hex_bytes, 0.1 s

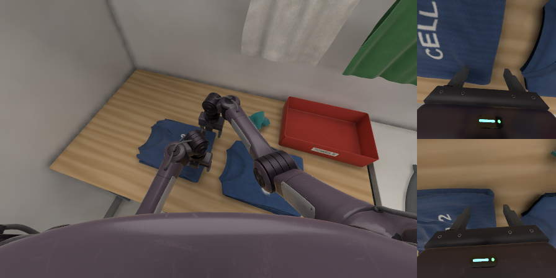R 12 681 456, -2 100 1, 95 2 -30, 76. L -45 681 281, -2 100 1, 95 2 -31, 81. Base. Head 0 58. Camera 741, 0 85 53, 100 0 0

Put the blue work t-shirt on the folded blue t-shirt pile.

7F080981681F7FD7FF9747E880681F8227FD800969800800800800800
